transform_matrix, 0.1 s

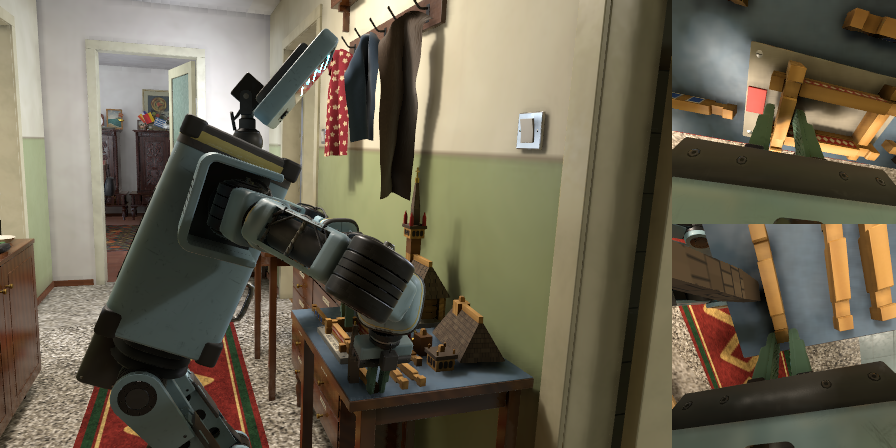R 338 -249 16, -1 26 -97, 100 1 0, 14. L 373 63 49, 0 0 -100, 0 -100 0, 25. Base. Camera -41 -1168 517, 29 94 -16, 96 -29 3
right matrix: -0.012 1.000 -0.005 0.338 0.966 0.013 0.258 -0.249 0.258 -0.002 -0.966 0.016; gripper: 0.014
left matrix: 1.000 0.005 -0.002 0.373 0.005 -1.000 0.002 0.063 -0.002 -0.002 -1.000 0.049; gripper: 0.025
base: 0.000 0.000 0.000

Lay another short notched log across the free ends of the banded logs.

right matrix: -0.020 1.000 -0.008 0.338 0.966 0.021 0.258 -0.248 0.258 -0.002 -0.966 0.029; gripper: 0.000
left matrix: 1.000 0.004 -0.002 0.373 0.004 -1.000 0.001 0.063 -0.002 -0.001 -1.000 0.061
